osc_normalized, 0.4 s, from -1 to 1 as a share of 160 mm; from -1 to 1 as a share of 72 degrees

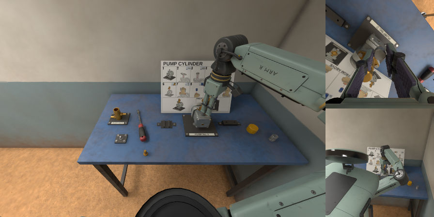R 662 -55 171, 1 0 -100, -85 52 -1, 26. Base. Camera 235 24 533, 70 21 -69, 29 -96 0

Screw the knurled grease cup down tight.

[-0.003, -0.001, 0.013, 0.000, 0.000, 0.041, 0.45, 0.000, 0.000, 0.000]
